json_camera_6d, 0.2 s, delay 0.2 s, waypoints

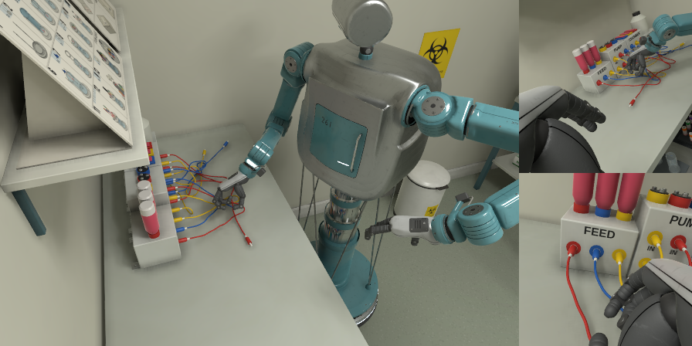R -103 129 1265, -1 99 15, -100 0 -3, 11, tips 18 28 107, 18 66 108, 6 43 74. L 336 163 943, -9 48 87, 98 21 -1, 96, tips 15 12 123, 21 -106 124, 4 -106 125. Base. Camera 978, 0 -77 -64
{"right": {"position": [-0.103, 0.129, 1.265], "rotation": [0.030, 0.155, -0.987, -0.999, -0.005, -0.031], "gripper": 0.011, "thumb": [0.018, 0.028, 0.107], "index": [0.018, 0.066, 0.108], "middle": [0.006, 0.043, 0.074]}, "left": {"position": [0.336, 0.163, 0.943], "rotation": [0.188, -0.853, 0.487, 0.978, 0.207, -0.014], "gripper": 0.096, "thumb": [0.015, 0.012, 0.123], "index": [0.021, -0.106, 0.124], "middle": [0.004, -0.106, 0.125]}, "base": [0.000, 0.000, 0.000]}

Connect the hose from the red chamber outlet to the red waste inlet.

{"right": {"position": [-0.062, 0.171, 1.251], "rotation": [0.250, 0.119, -0.961, -0.957, 0.184, -0.227], "gripper": 0.012, "thumb": [0.017, 0.028, 0.106], "index": [0.017, 0.066, 0.108], "middle": [0.007, 0.043, 0.074]}, "left": {"position": [0.336, 0.163, 0.944], "rotation": [0.172, -0.857, 0.485, 0.981, 0.192, -0.008], "gripper": 0.096, "thumb": [0.015, 0.012, 0.123], "index": [0.021, -0.106, 0.124], "middle": [0.004, -0.106, 0.125]}, "base": [0.000, 0.000, 0.000]}
